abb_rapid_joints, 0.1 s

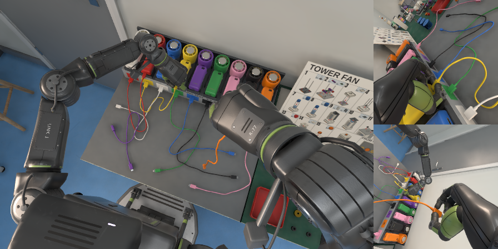R joints 146 45 -76 87 123 -93 -26, 341 -171 546, 52 -10 -85, 21 98 1, 1, tips 18 36 107, 18 58 108, 7 45 63, -10 43 56, -22 42 51. L joints 96 21 -105 57 139 -65 -81, 572 54 91, 11 -5 -99, 23 97 -2, 0, tips 26 -41 103, 18 -59 108, 7 -45 62, -10 -43 56, -22 -42 51. Torso joints 332. Base. Camera 167 -133 951, 30 10 -95, 35 -94 1
T_ROB_R: MoveAbsJ [146.5,45.1,-75.9,87.1,122.6,-93.3,-25.6], vmax, fine, tool0;
T_ROB_R: g_MoveTo 1.0;
T_ROB_R: Set_thumb [17.7,35.5,106.8];
T_ROB_R: Set_index [18.4,58.0,107.9];
T_ROB_R: Set_middle [6.5,45.0,62.6];
T_ROB_R: Set_ring [-10.0,42.8,56.0];
T_ROB_R: Set_little [-21.8,41.6,51.2];
T_ROB_L: MoveAbsJ [96.3,20.7,-105.3,57.4,138.7,-65.5,-81.1], vmax, fine, tool0;
T_ROB_L: g_MoveTo 0.0;
T_ROB_L: Set_thumb [26.4,-41.0,103.2];
T_ROB_L: Set_index [18.1,-59.4,108.0];
T_ROB_L: Set_middle [6.6,-45.4,62.4];
T_ROB_L: Set_ring [-10.0,-43.2,56.1];
T_ROB_L: Set_little [-21.8,-41.8,51.1];
Set_torso [332.4];
Set_base [0.0,0.0,0.0];

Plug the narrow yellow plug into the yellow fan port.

T_ROB_R: MoveAbsJ [146.4,45.0,-75.9,87.0,122.5,-93.2,-25.6], vmax, fine, tool0;
T_ROB_R: g_MoveTo 0.6;
T_ROB_R: Set_thumb [19.4,46.8,101.0];
T_ROB_R: Set_index [20.3,46.6,101.3];
T_ROB_R: Set_middle [6.5,44.3,62.7];
T_ROB_R: Set_ring [-10.1,43.0,55.8];
T_ROB_R: Set_little [-21.1,40.8,51.8];
T_ROB_L: MoveAbsJ [97.1,22.1,-106.1,60.2,137.7,-61.8,-76.6], vmax, fine, tool0;
T_ROB_L: Set_thumb [21.9,-59.5,90.7];
T_ROB_L: Set_index [23.6,-34.9,90.5];
T_ROB_L: Set_middle [6.6,-44.9,62.7];
T_ROB_L: Set_ring [-10.2,-42.6,55.7];
T_ROB_L: Set_little [-21.1,-41.0,51.8];
Set_base [0.1,0.0,0.0];
